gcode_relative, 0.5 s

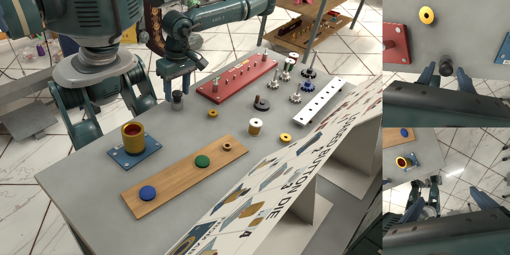R 256 -329 342, 0 0 -100, 0 -100 0, 110. L 297 92 56, 0 0 -100, 0 -100 0, 53. Base. Camera 853 -323 566, -55 48 -68, 63 78 3

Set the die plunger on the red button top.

T2 G91 G1 X0.1 Y-0.1 Z-1.5 A0.0 B0.0 C0.0 S23.1
